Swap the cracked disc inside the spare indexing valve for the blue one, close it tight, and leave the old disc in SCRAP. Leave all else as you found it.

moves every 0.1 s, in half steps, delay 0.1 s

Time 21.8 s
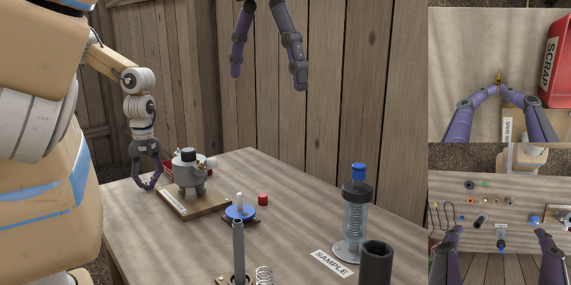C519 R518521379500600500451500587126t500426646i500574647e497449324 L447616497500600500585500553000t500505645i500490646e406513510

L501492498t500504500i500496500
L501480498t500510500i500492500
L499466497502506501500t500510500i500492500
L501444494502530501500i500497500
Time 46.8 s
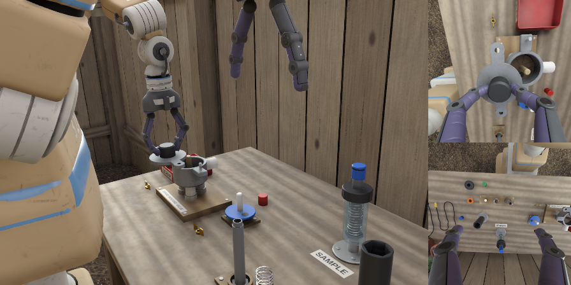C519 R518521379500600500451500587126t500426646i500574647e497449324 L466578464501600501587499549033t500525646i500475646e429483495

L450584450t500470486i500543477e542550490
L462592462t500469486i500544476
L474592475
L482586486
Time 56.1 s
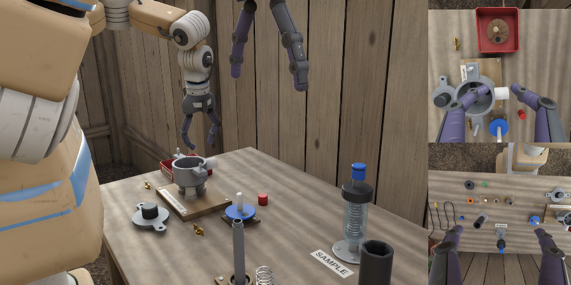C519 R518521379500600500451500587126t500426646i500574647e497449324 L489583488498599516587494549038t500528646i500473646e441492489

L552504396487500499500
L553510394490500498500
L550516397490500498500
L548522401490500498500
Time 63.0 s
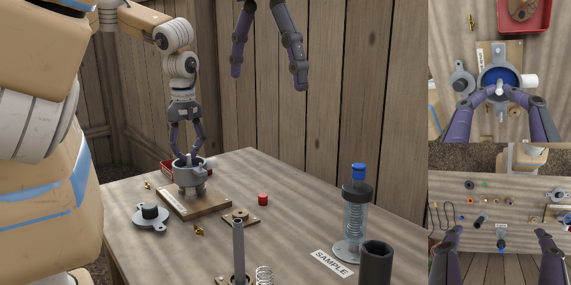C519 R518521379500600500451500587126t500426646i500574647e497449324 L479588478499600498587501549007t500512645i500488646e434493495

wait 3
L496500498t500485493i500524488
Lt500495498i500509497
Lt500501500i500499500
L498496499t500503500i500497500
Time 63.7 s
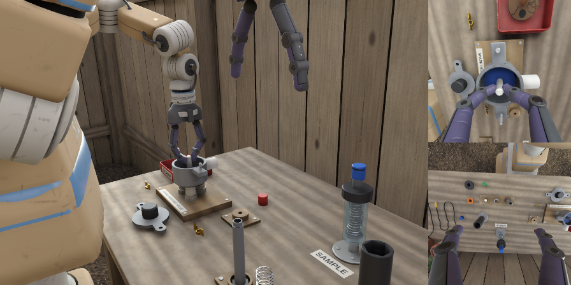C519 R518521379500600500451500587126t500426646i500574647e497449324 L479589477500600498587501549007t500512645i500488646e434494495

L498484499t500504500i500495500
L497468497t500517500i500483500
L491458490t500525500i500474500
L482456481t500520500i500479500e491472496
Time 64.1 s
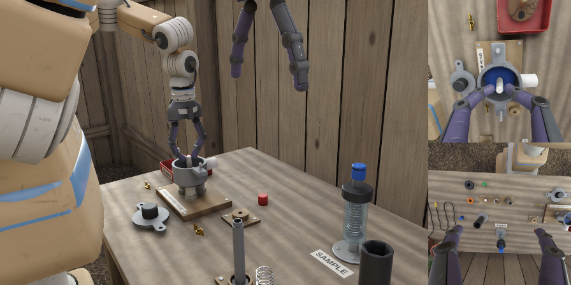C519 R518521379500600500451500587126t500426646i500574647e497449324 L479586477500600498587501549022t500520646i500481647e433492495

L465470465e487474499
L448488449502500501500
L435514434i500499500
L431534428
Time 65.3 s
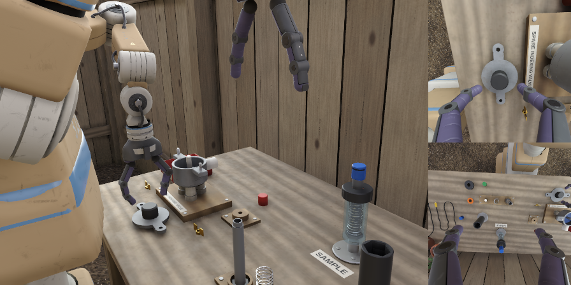C519 R518521379500600500451500587126t500426646i500574647e498449324 L455603452500600500587500549063t500540646i500461647e439503494

Le497504503
hold
hold
L500506500t500495500i500505500
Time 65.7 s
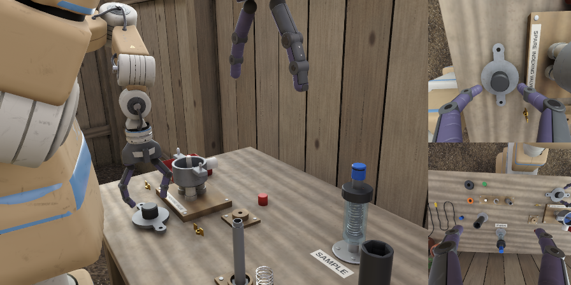C519 R518521379500600500451500587126t500426646i500574647e497450324 L455604452501600500587499549063t500540646i500461647e439504493

L500518500
L498526499t500495500i500505500
L498526499500498500500t500495500i500505500
L498524499t500495500i500505500
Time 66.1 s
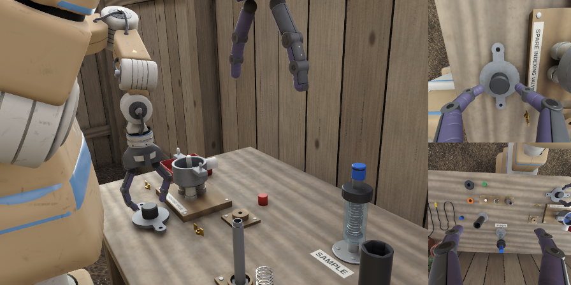C519 R518521379500600500451500587126t500426646i500574647e497450324 L455607453501600500587500549054t500535646i500465647e440506493

L500516500t500495500i500505500
L499510497t500495500i500506500
L499504497t500495500i500506500
Lt500495500i500506500
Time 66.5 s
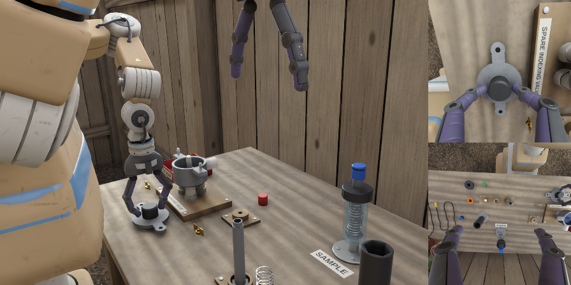C519 R518521379500600500451500587126t500426646i500574647e497450324 L455611453500600500587500550042t500529646i500471647e440510493

Lt500499500i500501500
Lt500489496i500518494
Lt500477491i500535485
Lt500468485i500545475
hold
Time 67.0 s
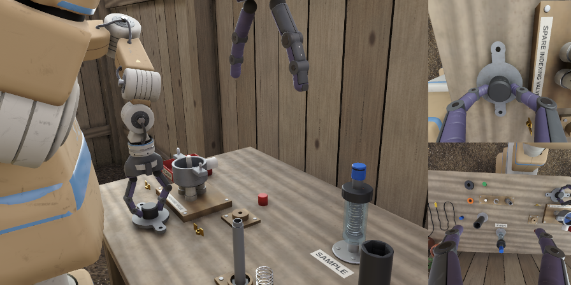C519 R518521379500600500451500587126t500426646i500574647e497450324 L455612453500600500587500550034t500525645i500475646e440510493

L498494499i500545476
L498482499t500472488i500542478
L498468499t500478492i500534485
L502450501t500484495i500526491
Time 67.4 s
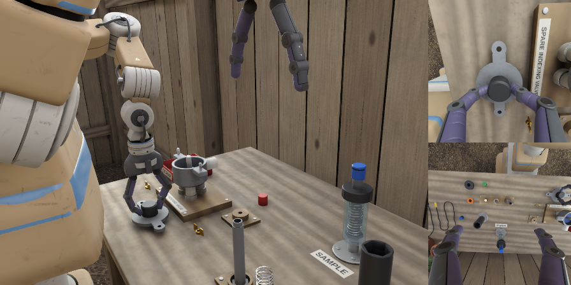C519 R518521379500600500451500587126t500426646i500574647e497450324 L455610453501600500587500550033t500524645i500475646e440510494

L503434503i500525491
L509416508t500481493i500529488
L517406516t500477491i500534485e472424505
L529406528t500474490i500538482e465424504
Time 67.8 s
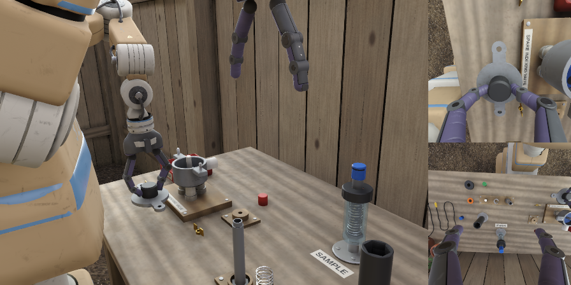C519 R518521379500600500451500587126t500426646i500574647e497450324 L457596454501600500587499550034t500525645i500475646e437500495

L538414537499502502500t500471488i500541479
L549428548t500469486i500545475
L558438556
L561458560
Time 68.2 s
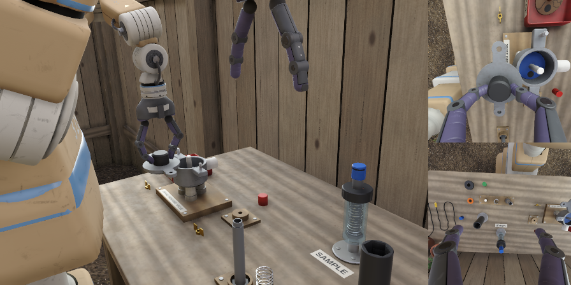C519 R518521379500600500451500587126t500426646i500574647e497449324 L465579463500600499587501549033t500524645i500475646e430487496

L561476560
L551492549
L538502537
L522508520
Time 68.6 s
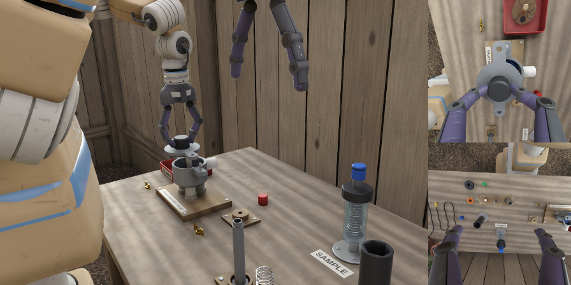C519 R518521379500600500451500587126t500426646i500574647e497449324 L477576475499600499587501549033t500524645i500475646e430485495

L509508510
L501504503
hold
L499498497501500498500
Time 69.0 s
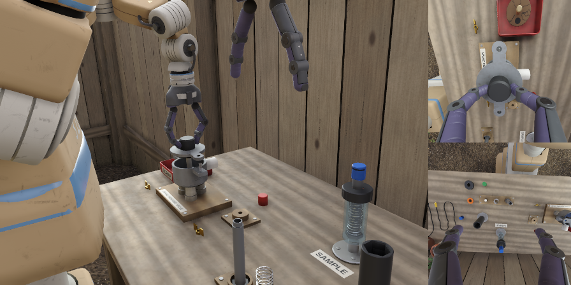C519 R518521379500600500451500587126t500426646i500574647e497449324 L479577477500600499587501549033t500524645i500475646e432487494

hold
hold
L499502497500496500500
L499508497500492500500
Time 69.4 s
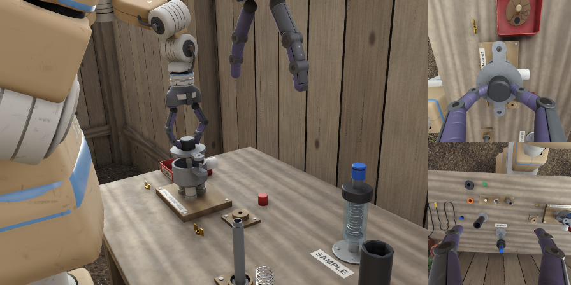C519 R518521379500600500451500587126t500426646i500574647e497449324 L479578477500600500587500549033t500524645i500475646e432487494

L499512497
L497516497
L499520497
L498522499
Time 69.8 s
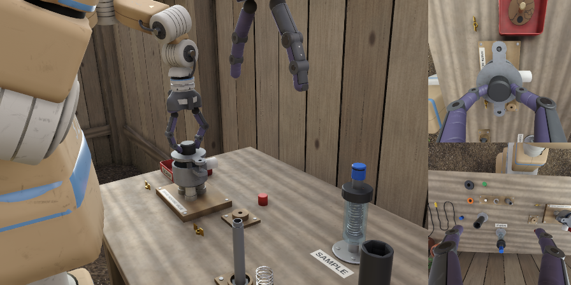C519 R518521379500600500451500587126t500426646i500574647e497449324 L480581477500600499585500552033t500524645i500475646e433489495

L498518499
L498510499
L497504497
hold
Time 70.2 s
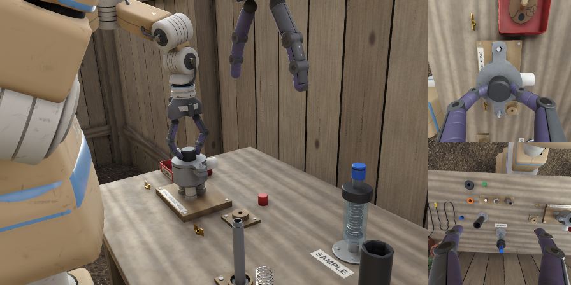C519 R518521379500600500451500587126t500426646i500574647e497449324 L480585477500600499585500552033t500524645i500475646e434492495

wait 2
L498498499t500484495i500525491
Lt500501500i500501500
Lt500502500i500498500
L499494497t500504500i500496500
L499482497t500505500i500495500
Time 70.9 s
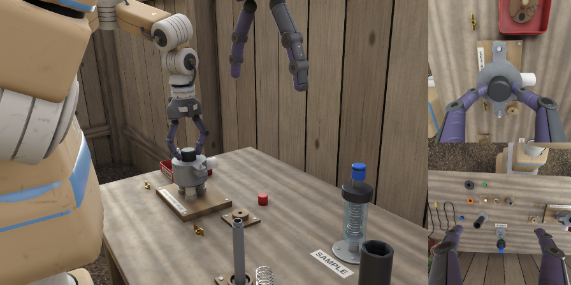C519 R518521379500600500451500587126t500426646i500574647e497449324 L479585477500600499585500552038t500527646i500473647e434492495

L499468497t500505500e499478493
L499458493500498500500t500503500
L502454481i500499500
L503466458
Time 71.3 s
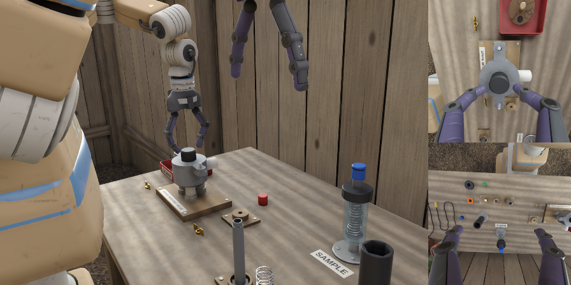C519 R518521379500600500451500587126t500426646i500574647e497449324 L480580477501600499585500553047t500532646i500469647e433488494

L509484434500498500500
L513506412500496500500
L514522399
L515536397500496500500
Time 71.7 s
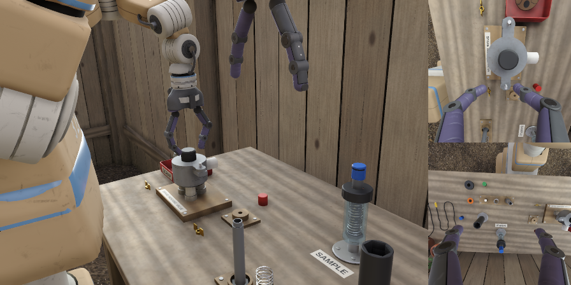C519 R518521379500600500451500587126t500426646i500574647e497449324 L482578462500600500584500554047t500532646i500469647e438486489

L515546397500496500500
L515556406500496500500e559536436
L512566413500496500500
L508570432
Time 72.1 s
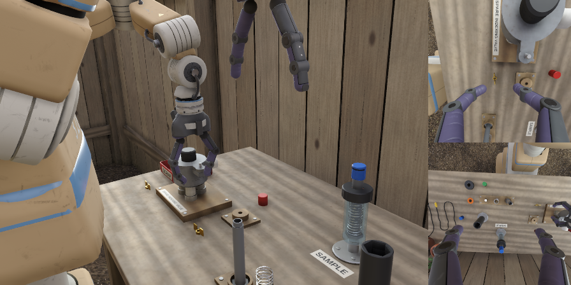C519 R518521378500600500451500587126t500426646i500574647e497449324 L486589442500600500582500557047t500532646i500469647e451493477

L505564454498498499500
L502552475498498499500
L499538488
L497520497
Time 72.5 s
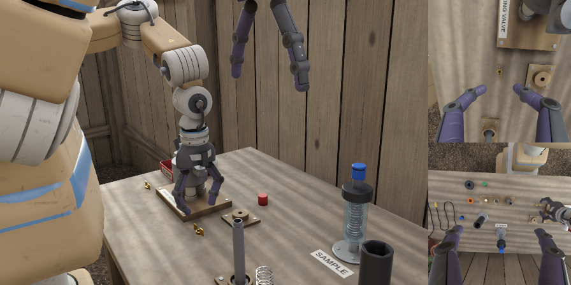C519 R518521378500600500451500587126t500426646i500574647e497449324 L487601433499600500581501558047t500532646i500469647e458503469

hold
hold
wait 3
L497498501
L497498503
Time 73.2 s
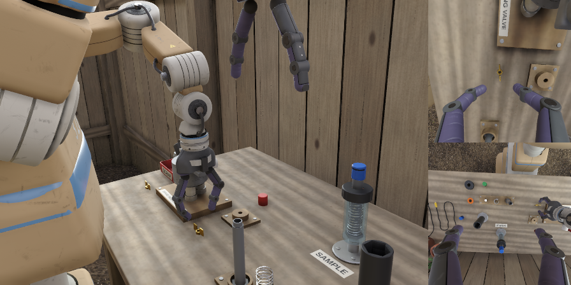C519 R518521378500600500451500587126t500426646i500574647e497449324 L487603433500600500581500558047t500532646i500469647e458505468

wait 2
L498496499
L498498499t500496501i500505500
L498504499
L498512499t500495500i500505500
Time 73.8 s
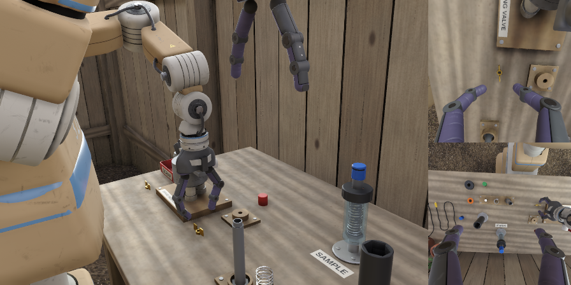C519 R518521378500600500451500587126t500426646i500574647e497449324 L487603433500600500581500558047t500532646i500469647e458505469

L498516499501500498500t500494500i500505500
L498516499t500494500i500505500
L497520501t500495500i500505500
L497522501t500495500i500505500
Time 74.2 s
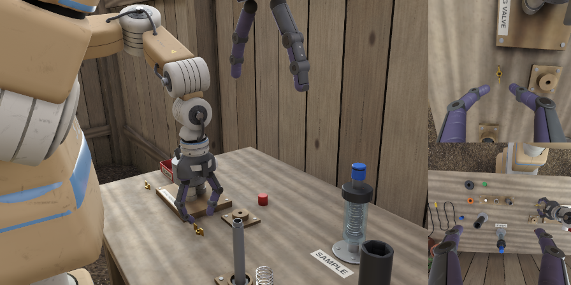C519 R518521378500600500451500587126t500426646i500574647e497449324 L488606433500600500581500558031t500524646i500476647e458507468

L497522501t500495500i500505500
L498522499t500495500i500505500
L496518498t500495500i500505500
L498514499t500495500i500505500
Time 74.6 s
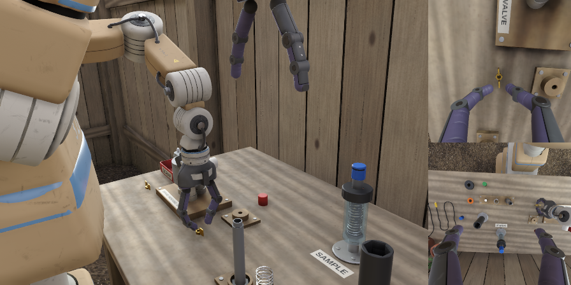C519 R518521378500600500451500587126t500426646i500574647e497449324 L488611433500600500581500558019t500518646i500482647e459511467

L497512501t500495500i500505500
L497510501t500495500i500505500
L498506499t500495500i500505500
L498504499t500495500i500505500
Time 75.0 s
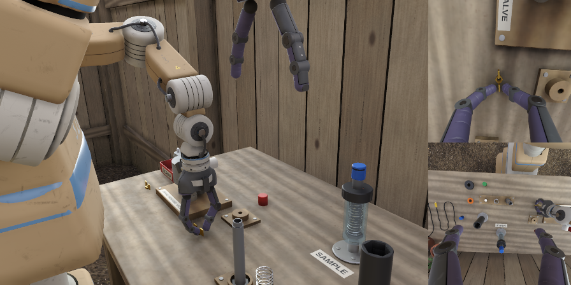C519 R518521378500600500451500587126t500426646i500574647e497449324 L487615433500600500581500558007t500511646i500487647e459513467

Lt500495500i500505500
L496502500t500498500i500503500
Lt500496498i500507497
Lt500492495i500513493
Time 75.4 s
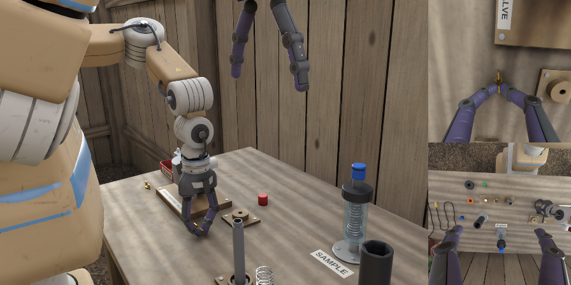C519 R518521378500600500451500587126t500426646i500574647e497449324 L488616433500600500581500558000t500507647i500491647e459514467

L498498499t500488493i500518490
Li500517491
hold
L497496501t500489495
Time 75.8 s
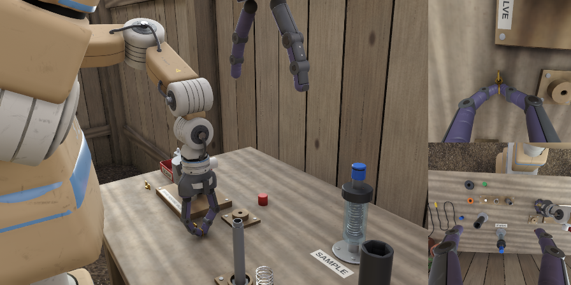C519 R518521378500600500451500587126t500426646i500574647e497449324 L487616433500600500581500558000t500506645i500492646e459514467

L497492501
L497482501
L497470501
L498450504
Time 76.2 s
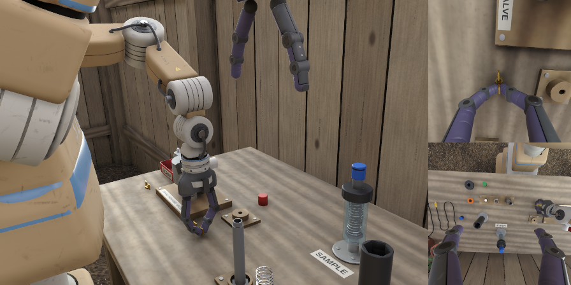C519 R518521378500600500451500587126t500426646i500574647e497449324 L487615433500600500581500558000t500507645i500492646e459513467

L500432511500502500500
L500416524497504501500
L500408539497504501500e475432533
L502408555499504502500e467428536
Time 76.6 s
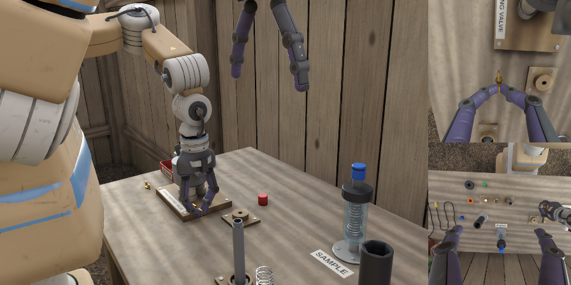C519 R518521378500600500451500587126t500426646i500574647e497449324 L488602436501600500582500557000t500507645i500492646e457504471

L501414566500504500500
L503430573499504502500
L503444573497504501500
L503466563
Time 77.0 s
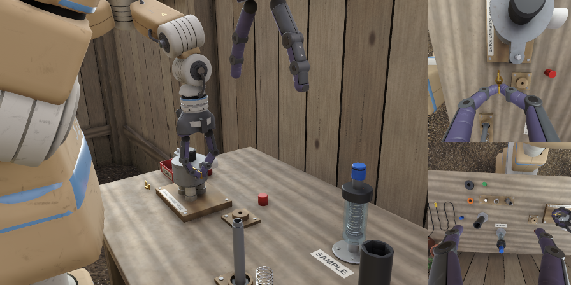C519 R518521378500600500451500587126t500426646i500574647e497450324 L488585448500600499584500555000t500507645i500492646e449491479

L502482549
L500496529
L501502513
L498504504
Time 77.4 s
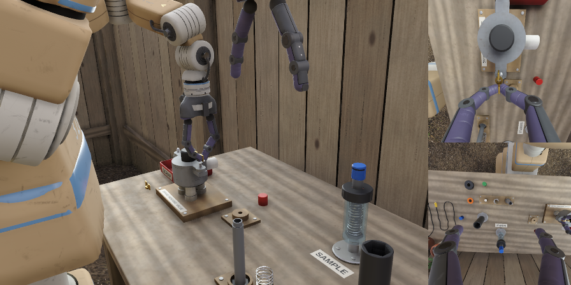C519 R518521379500600500451500587126t500426646i500574647e497450324 L489581459500600497584501554000t500507645i500492646e445489483

hold
hold
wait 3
L499498497
hold
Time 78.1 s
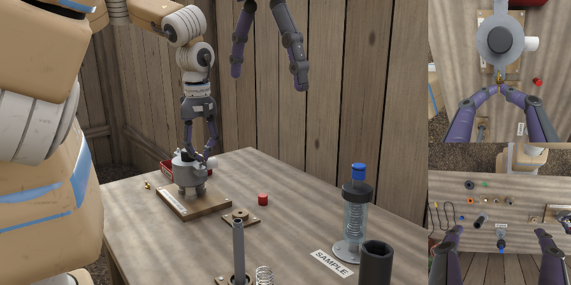C519 R518521379500600500451500587126t500426646i500574647e497450324 L489582460500600498584501554000t500507645i500492646e445489484

hold
L496498498
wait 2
L498498499
L498502499
L498506499
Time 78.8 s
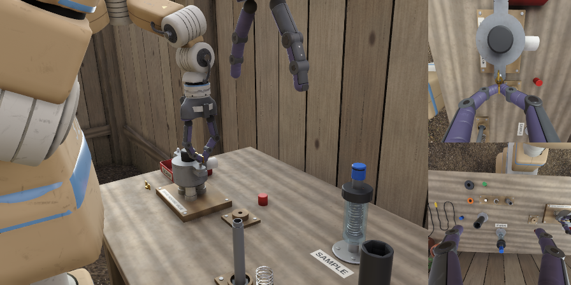C519 R518521379500600500451500587126t500426646i500574647e497450324 L489582459500600498584501554000t500507645i500492646e445490484

L497510501
L497510501
L498508499
hold
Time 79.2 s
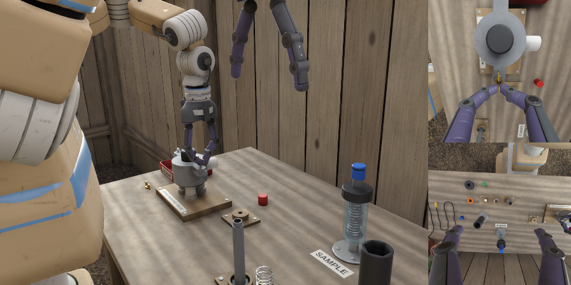C519 R518521379500600500451500587126t500426646i500574647e497450324 L489584460500600498584501554000t500507645i500492646e445491484

L496500498
L496498498
hold
Lt500491496i500512494
L495498496503500499500t500497499i500504499
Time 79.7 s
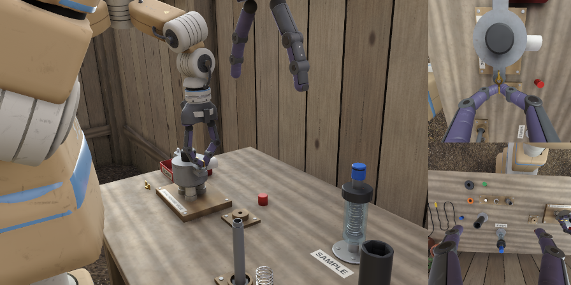C519 R518521379500600500451500587126t500426646i500574647e497450324 L489585460500600498584501554000t500507646i500493646e445492484

L494498493504500500500t500501500i500499500
L486498487504500500500t500503500i500497500
L480498480502498501500t500504500i500495500
L475498473500492500500t500516499i500483500
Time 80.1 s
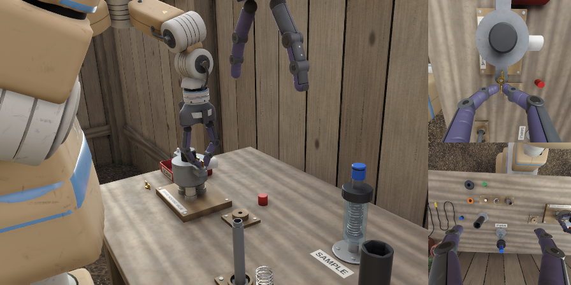C519 R518521379500600500451500587126t500426646i500574647e497450324 L488585458500600500584499554005t500512647i500491646e446491483

L472498468500486500500t500518498i500484501
L471498467500482500500t500515497i500487500
L470498474500478500500t500508498i500494500
L471498492500476500500t500500498
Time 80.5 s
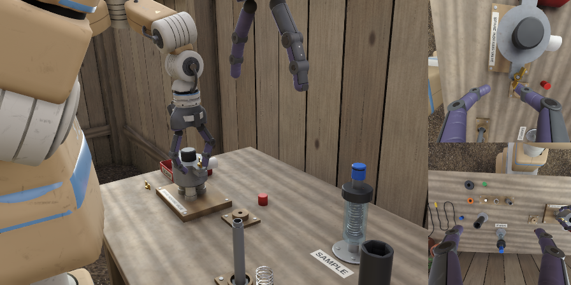C519 R518521379500600500451500587126t500426646i500574647e497450324 L484585453501600501579499561041t500534646i500476647e446491483

L474498508499474502500t500495499
L479498523499474502500t500493500
L481498533500474500500t500492500
L491498540500474500500t500492500
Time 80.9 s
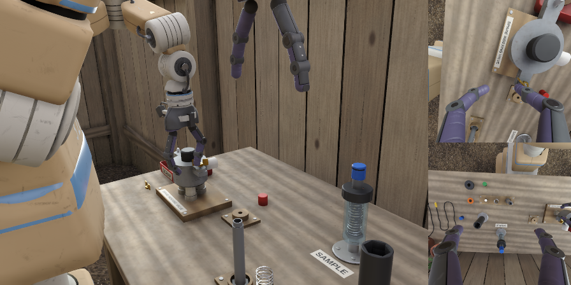C519 R518521378500600500451500587126t500426646i500574647e497450324 L479585454500600500566500575041t500531644i500474646e443492486

L507498538500472500500e492500509
L521500531500472500500t500500501
L530498522500474500500t500502502
L533498504500474500500t500504502
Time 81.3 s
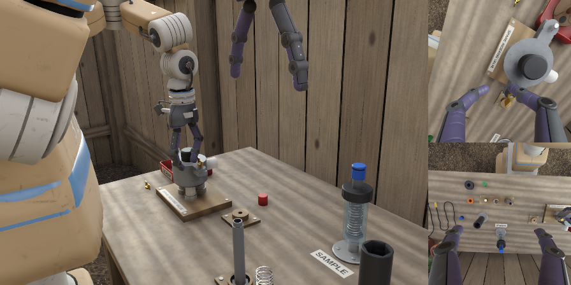C519 R518521379500600500451500587126t500426646i500574647e497449324 L481585461500600500551500586033t500524644i500474646e441492489

L534498487500474500500t500504502
L533498475501474498500t500504501
L529498469501476498500t500503501
L522498464501476498500
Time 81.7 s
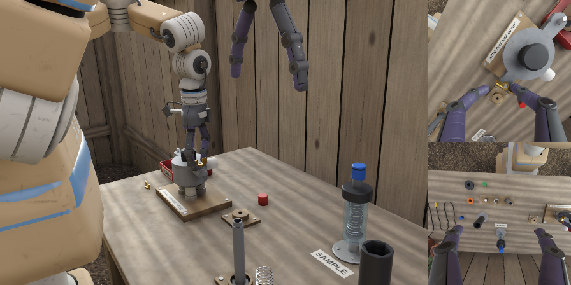C519 R518521379500600500451500587126t500426646i500574647e497449324 L488585459500600500533500594039t500529646i500474646e445494485

L513496460500476500500
L502496461500476500500t500497500
L492498464498476499500e509494484
L479498478498476499500t500495499e500488496
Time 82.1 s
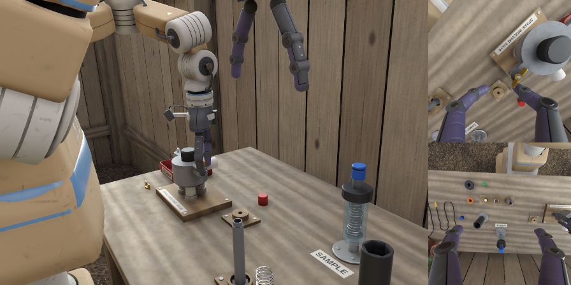C519 R518521379500600500451500587126t500426646i500574647e497449324 L491585452500600500516500599042t500532647i500474646e449495480

L469498495500476500500t500494498e492494509
L466498509500474500500e484500521
L466498518500474500500t500496499
L475498528500474500500
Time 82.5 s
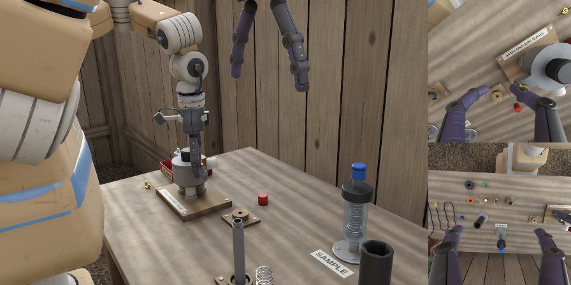C519 R518521378500600500451500587126t500426646i500574647e497449324 L486585451501600500498500600035t500525645i500474646e448493482

L487498536500474500500t500501500
L499500537500474500500t500503501
L512500532500474500500t500505501
L523498521500474500500t500506501
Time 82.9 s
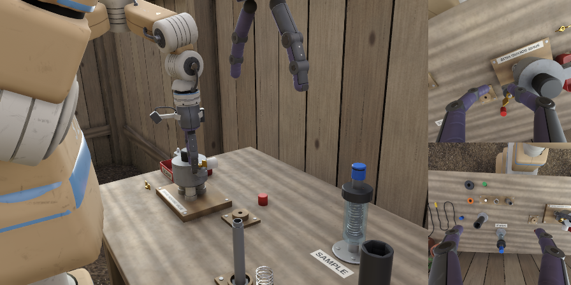C519 R518521378500600500451500587126t500426646i500574647e497449324 L484585457500600500480500598032t500522645i500474646e444494486

L534498513500474500500t500506501
L539498502500476500500t500505501
L541498496500476500500t500504501
L539496486501474498500
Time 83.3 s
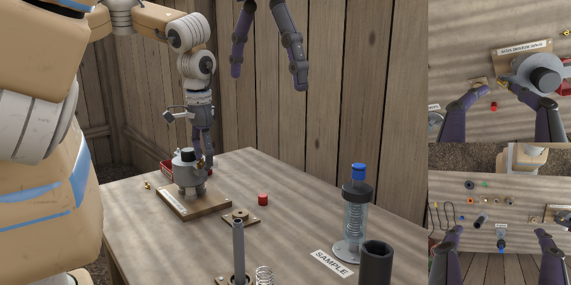C519 R518521379500600500451500587126t500426646i500574647e497449324 L491585460500600500462500593040t500530646i500474646e446496484

L531496479501474498500t500499500e523498467
L521498472501476498500t500497500e518488469
L509498469498476499500t500495499
L491498470500476500500t500494499
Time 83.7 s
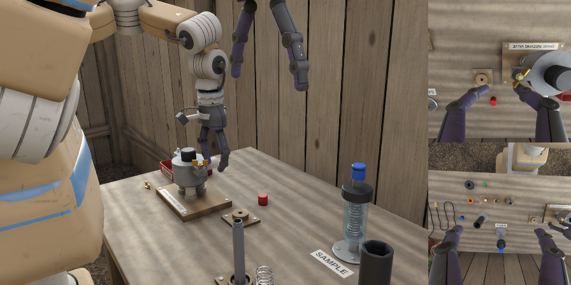C519 R518521379500600500451500587126t500426646i500574647e497449324 L497585457500600500448500585043t500533647i500474646e451495478

L476498476500474500500t500493499
L466498487501474498500t500494499
L460498497500474500500e484494521
L461498509500474500500t500499500e481490522
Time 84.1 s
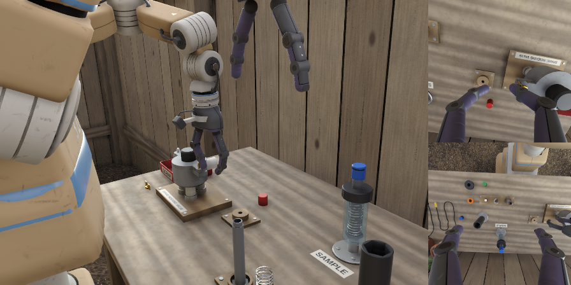C519 R518521378500600500451500587126t500426646i500574647e497449324 L494585453501600501433500574035t500525646i500474646e451496478

L467498520500474500500t500502500e481494524
L478498530500474500500t500503501e480498526
L491498535499474502500t500505501
L506498536499474502500t500506501
